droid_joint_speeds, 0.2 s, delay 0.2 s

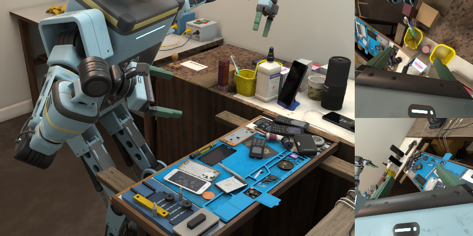R joints 40 50 26 124 -77 82 9, 442 -320 1086, 51 77 -39, 59 -64 -49, 110. L joints 96 94 -56 94 120 -102 3, 368 516 1025, -2 -46 -89, 6 89 -46, 110. Torso joints 398. Base. Camera 945 -1145 1535, -45 76 -47, 86 51 0

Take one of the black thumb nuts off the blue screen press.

[0.50, 0.16, -0.80, -0.02, -0.20, 0.03, 0.38, 0.00, 0.00, 0.00, 0.00, 0.00, 0.00, 0.00, 0.00, 0.00, 0.000, 0.000, 0.000, 0.00]
